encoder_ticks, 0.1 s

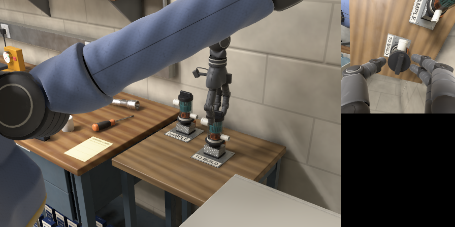R joints -25 119 15 112 -69 19 142, 613 -597 169, 0 0 -100, 96 -28 0, 63, tips 0 -43 177, 15 43 178, -15 43 178. Torso joints 676. Camera -562 -653 726, 89 16 -43, 17 -98 -2
1767,3398,2222,3318,1262,2267,3659,63,0,-43,177,15,43,178,-15,43,178,676

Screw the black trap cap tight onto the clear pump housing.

1773,3400,2223,3317,1258,2273,3653,74,0,-52,177,15,50,178,-15,50,178,676
